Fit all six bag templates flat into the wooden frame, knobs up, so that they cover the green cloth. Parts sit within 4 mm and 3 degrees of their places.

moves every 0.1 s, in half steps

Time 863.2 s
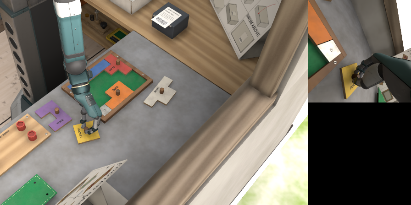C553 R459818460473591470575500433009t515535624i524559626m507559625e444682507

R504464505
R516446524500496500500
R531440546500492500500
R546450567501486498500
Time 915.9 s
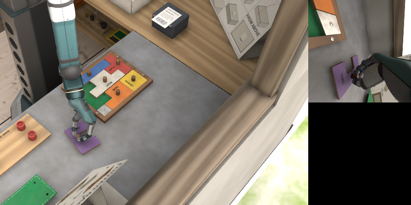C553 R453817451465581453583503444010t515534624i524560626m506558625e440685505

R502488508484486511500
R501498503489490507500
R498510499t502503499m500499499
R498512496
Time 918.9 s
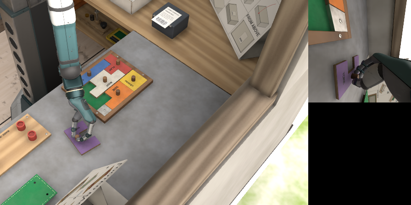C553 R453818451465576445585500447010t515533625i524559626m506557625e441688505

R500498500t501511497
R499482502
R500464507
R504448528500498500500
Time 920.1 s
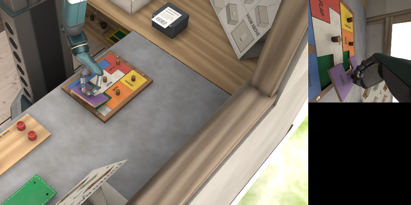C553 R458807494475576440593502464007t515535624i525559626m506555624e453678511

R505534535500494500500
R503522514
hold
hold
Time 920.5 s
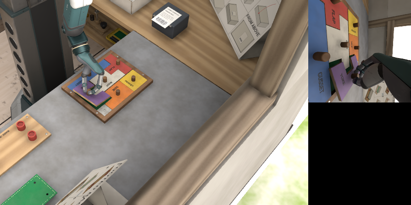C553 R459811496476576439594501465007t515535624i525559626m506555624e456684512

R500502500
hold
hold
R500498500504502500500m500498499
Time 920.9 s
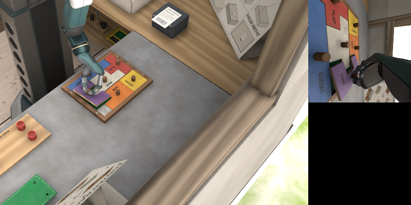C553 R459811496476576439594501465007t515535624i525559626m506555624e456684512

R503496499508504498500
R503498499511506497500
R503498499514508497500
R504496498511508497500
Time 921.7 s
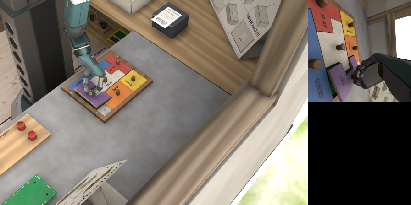C553 R459812496474583451591503459007t515535624i525559626m506555625e455679512

R496510500
R499510502500500500500
R501510503
R501510503
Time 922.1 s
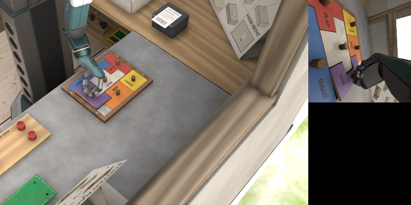C553 R459814496474583451591503458007t515535624i525559626m506555624e455681512

R498510499i498490496
R498506496
R500504496
R501502498
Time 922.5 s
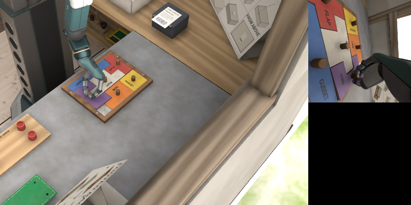C553 R459815496474583451591503458007t515535624i525559626m506555624e455682512

R501502503
R500502504t501512496i497491497m500499500
R495502504
R495500501
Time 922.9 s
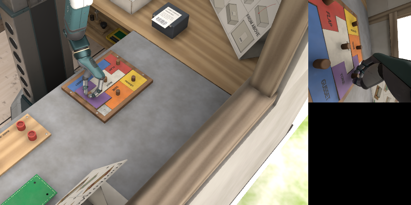C553 R459815497474583451591503458007t515535624i524559626m506556625e455683512

R495502497500502500500
R495506497
R498508499
R501506498
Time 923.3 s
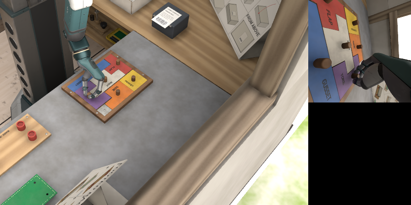C553 R459816496474583451591503458008t514535624i524559626m506556625e455684511

R502502497
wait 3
Rt501506499i499496499m500499500
Rt499500500i500499500m500499500
Rt500498500i500502500m500502500
Rt500496500i500504500m500505500
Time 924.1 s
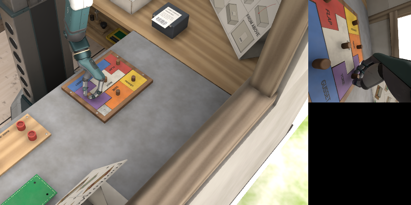C553 R459817496474583451591503458011t514532625i524560626m506556626e455684511

Rt501492500i500509500m500512500
Ri500509500m500510500
Rt501497500i500508500m500506500
hold
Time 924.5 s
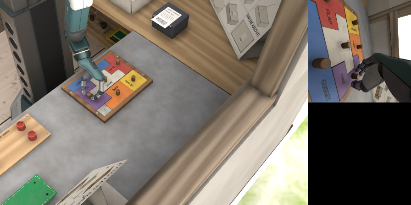C553 R459817496474583451591503458027t514525625i524569625m506567625e455684511

hold
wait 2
Ri500500499
R500490500i500499500
R500474500i500498500
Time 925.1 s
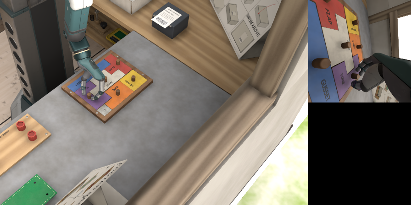C553 R459816496474583451591503458028t515526625i524570625m506567625e455683511

R500456500i500497501
R500438500i500498500
R500424500t500488500i500511500m500512500
R500414500t500482500i500518500m500518500
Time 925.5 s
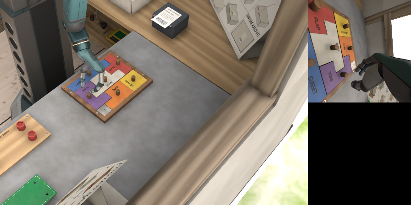C553 R459803496474583451591503458031t515524625i524570626m506570626e454670514

R498410499
R499410497
R498420499
R498436499
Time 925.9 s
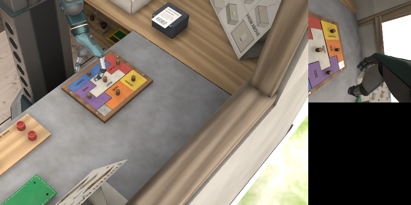C553 R459784496474583451591503458062t515508625i524585626m506585626e450649521

R498458499
R498480499
hold
R501500498
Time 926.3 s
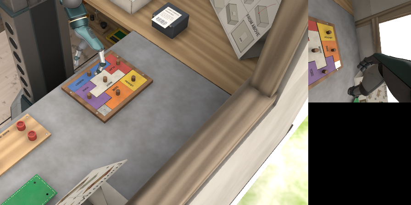C553 R459778496474583451591503458062t515508625i524586626m506585626e448643524

hold
R500500500
hold
hold
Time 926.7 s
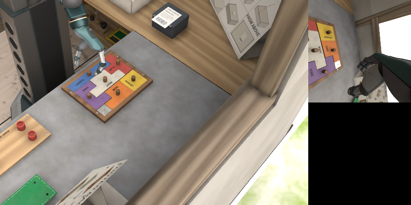C553 R459778496474583451591503458062t515508625i524586626m506585626e448643524

hold
hold
hold
hold
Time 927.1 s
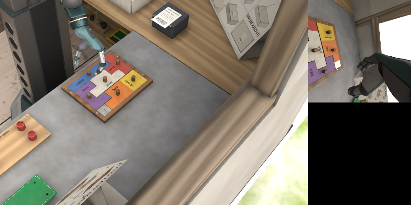C553 R459778496474583451591503458062t515508625i524586626m506585626e448643524

done
